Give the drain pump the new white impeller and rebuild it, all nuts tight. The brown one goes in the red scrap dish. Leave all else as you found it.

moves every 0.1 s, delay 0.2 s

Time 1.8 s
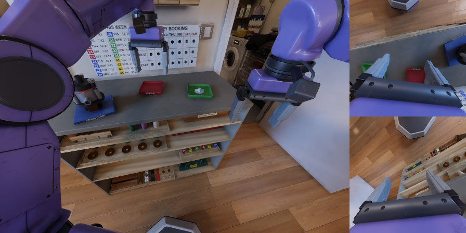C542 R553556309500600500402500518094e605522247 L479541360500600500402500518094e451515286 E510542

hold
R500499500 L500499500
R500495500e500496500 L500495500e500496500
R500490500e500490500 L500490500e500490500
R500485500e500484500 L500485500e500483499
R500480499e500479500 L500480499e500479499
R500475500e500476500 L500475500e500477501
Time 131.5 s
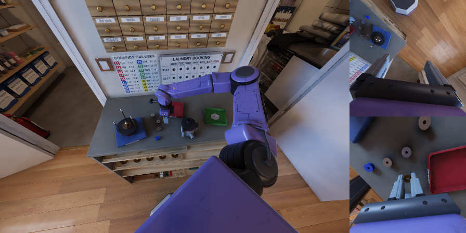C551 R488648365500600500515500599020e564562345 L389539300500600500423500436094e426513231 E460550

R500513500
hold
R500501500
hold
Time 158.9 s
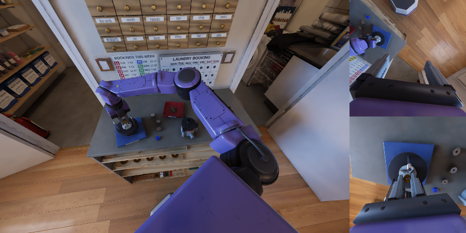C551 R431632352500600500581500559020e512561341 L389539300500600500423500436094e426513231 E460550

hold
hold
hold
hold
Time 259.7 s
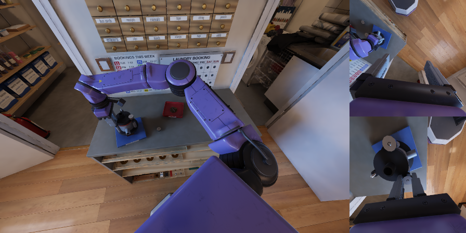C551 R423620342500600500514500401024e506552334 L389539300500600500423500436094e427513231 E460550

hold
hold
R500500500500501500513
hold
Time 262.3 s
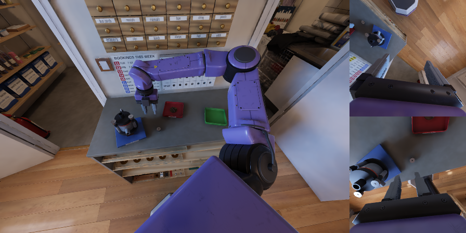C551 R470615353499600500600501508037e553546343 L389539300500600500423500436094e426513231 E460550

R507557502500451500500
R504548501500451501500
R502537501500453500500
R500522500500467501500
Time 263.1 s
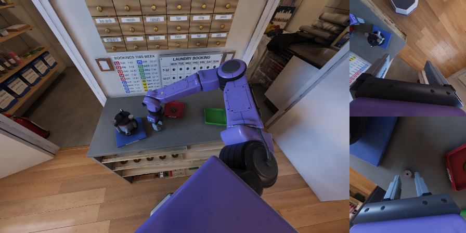C551 R475647354500600499543500590037e551557347 L389539300500600500423500436094e427513231 E460550

hold
R500504500
R500512499
R500519499
R500521499
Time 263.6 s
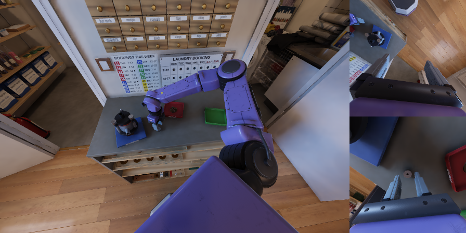C551 R475648354500600499543500590037e551557347 L389539300500600500423500436094e427513231 E460550

R500518500
R500513500
R500508500
hold
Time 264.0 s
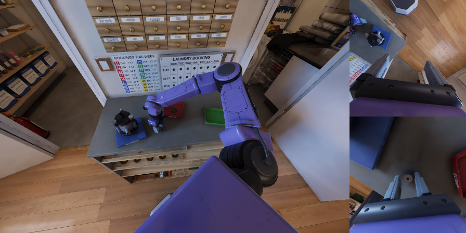C551 R475654354500600499543500590037e549560348 L389539300500600500423500436094e427513231 E460550

R500501499501500500462
hold
hold
R500500500
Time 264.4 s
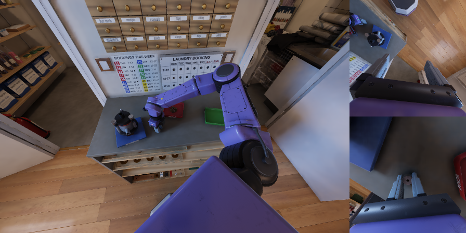C551 R475656354500600500543500590024e549561348 L389539300500600500423500436094e426513231 E460550

R500497500
R500492500
R500484500
R500475500
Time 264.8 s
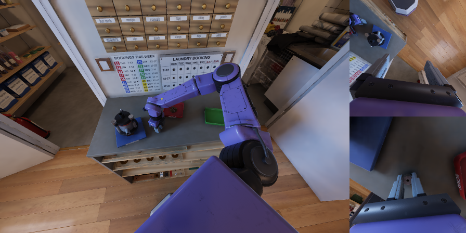C551 R475656354500600500543500590023e549561348 L389539300500600500423500436094e427513231 E460550

R499465500500489500500
R498455500499470500500
R493446501499452499500
R487439503500443499500
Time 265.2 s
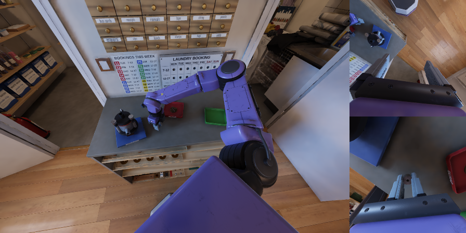C551 R475646354500600500537500593023e551557347 L389539300500600500423500436094e426513231 E460550

R478437504500441500500
R469440505500440500500
R459446507500440500500
R450454509500440500500
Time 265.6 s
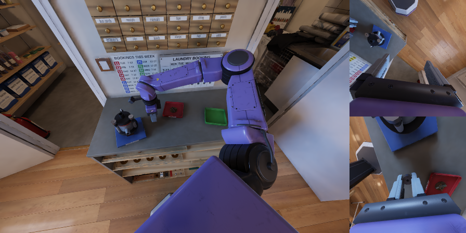C551 R470626355500600500472500596023e551548344 L389539300500600500423500436094e426513231 E460550

R443464510500441500500
R438475511500440500500
R435485511500440500500
R435495511500440501500
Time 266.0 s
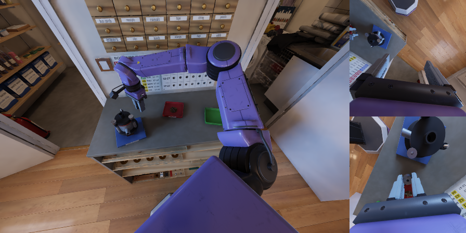C551 R453610358501600500416501554023e536542342 L389539300500600500423500436094e426513231 E460550

R442505510500440501500
R454514509501440501500
R470518506501451501500
R485517504501470501500
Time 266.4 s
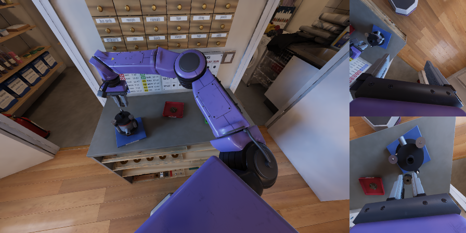C551 R432608362501600499401501485023e513545336 L389539300500600500423500436094e427513231 E460550

R496512502
R500507501
hold
hold
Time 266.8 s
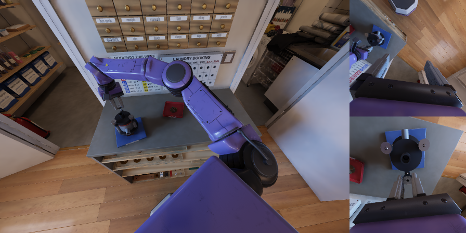C551 R426614363500600500413500452023e504552333 L389539300500600500423500436094e427513231 E460550

R500500500
hold
R501500500
R501502500
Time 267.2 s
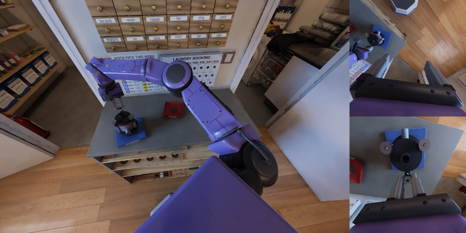C551 R426614363500600500412500452023e504552333 L389539300500600500423500436094e427513231 E460550

R501504500
R500508500
R500508500
R500506500
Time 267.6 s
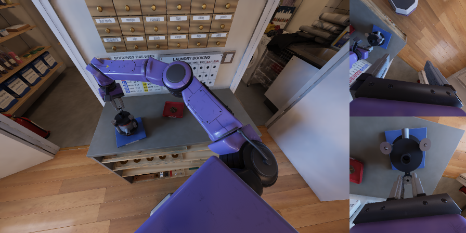C551 R426615363500600500412500452023e504552333 L389539300500600500423500436094e426513231 E460550

hold
hold
hold
R500504500500498500500
R500508500500500500500
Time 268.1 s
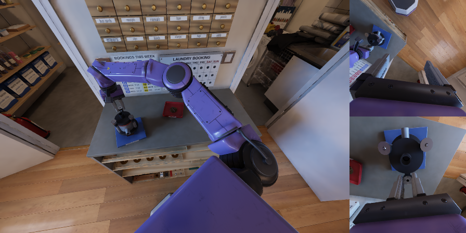C551 R426617363500600500412500452023e504553334 L389539300500600500423500436094e427513231 E460550

R500509500500521500500
R500505500500547500500
R500501500500567500500
R500502500500573500500
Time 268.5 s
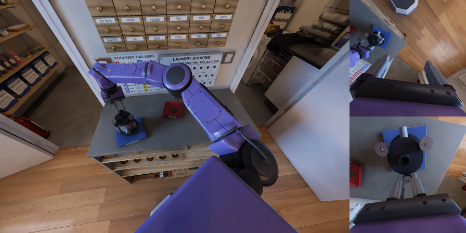C551 R426619363500600500408500462023e504554334 L389539300500600500423500436094e427513231 E460550

R500502500500574500500
R500502500500574500500
R500502500500574500500
R500502500500574500500e499497498
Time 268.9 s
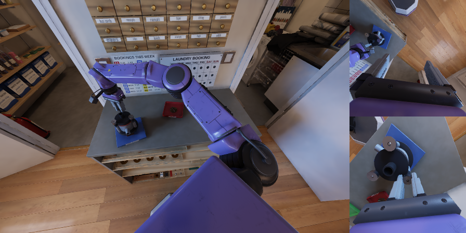C550 R426619363500600500411500545023e504554334 L389539300500600500423500436094e426513231 E460550

R500502500500574500500
R500502500500574500500
R500502500500574500500
R500502500500574500500
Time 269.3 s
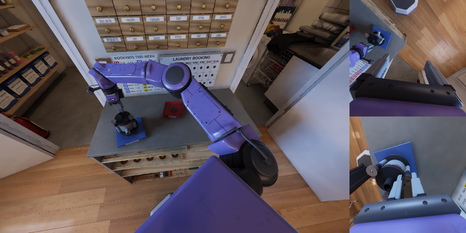C550 R426619364500600500479500598023e503553334 L389539300500600500423500436094e426513231 E460550

R500502500500574500500
R500502500500574500500
R500502500500574500500
R500502500500575500500
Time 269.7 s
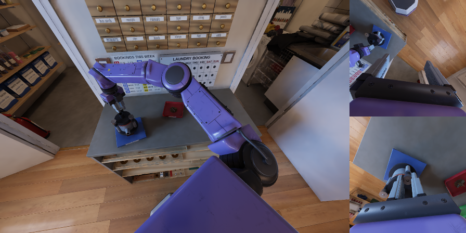C550 R426619363500600500563500578023e503553334 L389539300500600500423500436094e426513231 E460550

R500502500500575500500
R500502500500574500500
R500502500499574500500
R500502500499574500500
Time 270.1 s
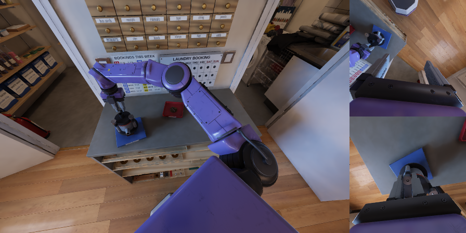C550 R426619363500600500600500499023e503553333 L389539300500600500423500436094e426513231 E460550

R500502500500574500500
R500502500500574500500e499496498
R500502500500574500500
R500502500500574500500
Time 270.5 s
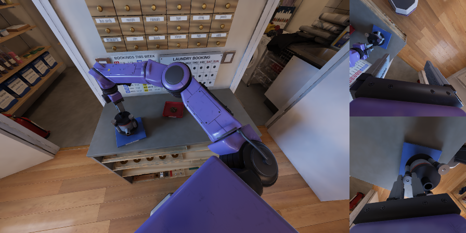C550 R426619363500600500562500422023e503553333 L389539300500600500423500436094e426513231 E460550

R500502500500574500500
R501502500500570500500
R501502500500550500500
R501502500500522500515
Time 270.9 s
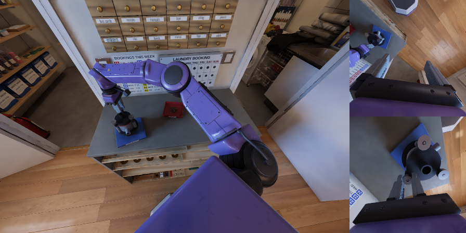C551 R426619363500600500478500402023e503552333 L389539300500600500423500436094e426513231 E460550

R500502500500483500500
R500502500500452500500
R500500500500433500500
R500499500500427500500
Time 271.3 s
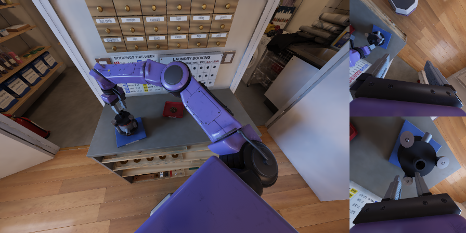C551 R426620363500600500461500408038e503552333 L389539300500600500423500436094e427513231 E460550

R500499500500426500500
R500500500500426500500
R500500500500426500500
R500500500500426500500
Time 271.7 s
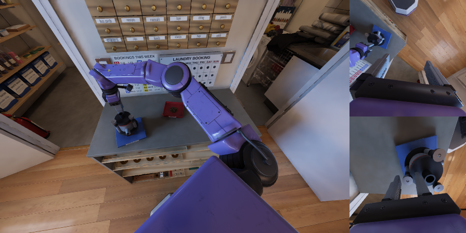C551 R426620363500600500545500410038e503553333 L389539300500600500423500436094e427513231 E460550

R500499500500426500500
R500500500500426500500
R500500500500426500500
R500500500500426500500
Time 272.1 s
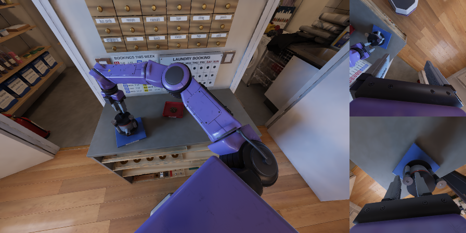C551 R426620363500600500598500478038e503554333 L389539300500600500423500436094e427513231 E460550

R500500500500426500500
R500500500500426500500
R500500500500426500500
R500500500500426500500
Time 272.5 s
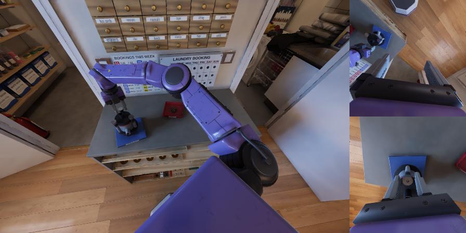C551 R426620363500600500578500562038e503554334 L389539300500600500423500436094e427513231 E460550

R501500499500426500500
R501500499499426500500
R500500500499426500500
R500500501500426500500
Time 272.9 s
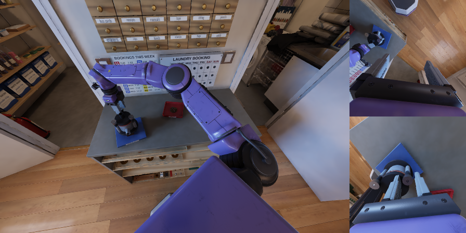C551 R426620363500600500501500600038e504554334 L389539300500600500423500436094e427513231 E460550

R500500500500426500500
R500500500500426500500
R500499500500426500500
R500500500500430500500
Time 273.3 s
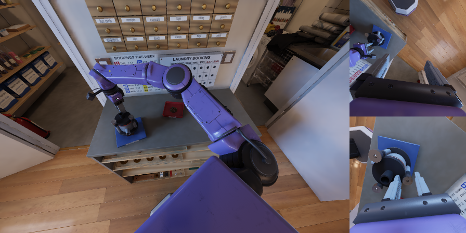C551 R426620363500600500422500563038e504555334 L389539300500600500423500436094e427513231 E460550

R500500500500451500500
R500500500500475500500
hold
hold
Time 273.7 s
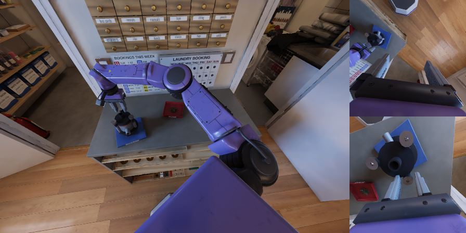C551 R426620363500600501400500494038e504555334 L389539300500600500423500436094e427513231 E460550

hold
R500499500500525500462e498497498
R500499500500550500500
R500499500500570500500
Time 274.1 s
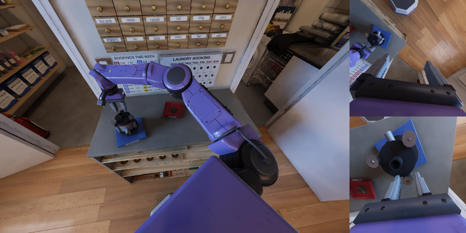C551 R426620363500600501400500492037e504555334 L389539300500600500423500436094e427513231 E460550

R500499500500573500500
R500499500500574500500
R500499500500574500500
R500499500500574500500
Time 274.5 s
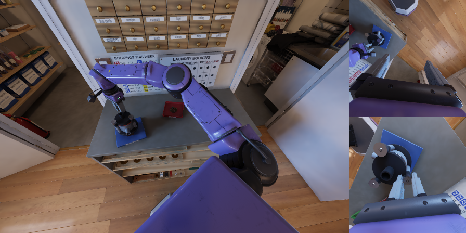C551 R426620363500600500424500565024e504554334 L389539300500600500423500436094e427513231 E460550

R500499500500574500500
R500499500500574500500
R500499500500574500500e499497498
R500499500500574500500
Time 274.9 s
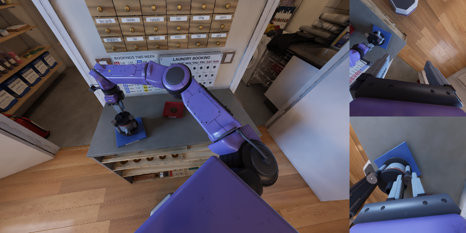C551 R426620363500600500502500600024e504555334 L389539300500600500423500436094e427513231 E460550

R500499500500574500500
R500499500500574500500
R500499500500574500500
R500499500500574500500
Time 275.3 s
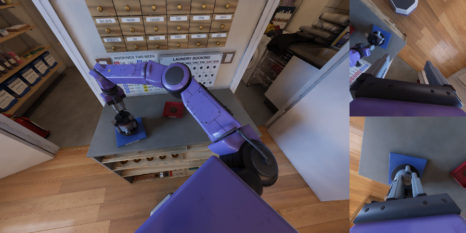C551 R426620363500600500579500561024e503554334 L389539300500600500423500436094e427513231 E460550

R500499500500574500500
R500499500500574500500
R500499500500574500500
R500499500500574500500
